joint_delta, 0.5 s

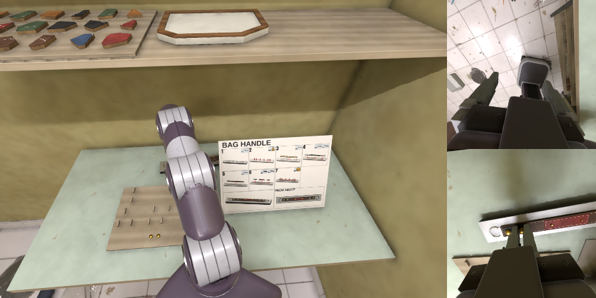R joints 44 56 18 59 1 47 10, 437 -545 49, 1 0 -100, -81 -59 -1, 12. L joints 5 4 31 108 0 37 -5, 381 218 182, 0 0 -100, 0 -100 0, 94. Torso joints 732. Base. Head -64 47. Camera -22 -74 788, 30 -61 -73, -90 -44 0

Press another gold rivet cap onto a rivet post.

R500512501494500493500488 L499501500499500501501500 B500500500
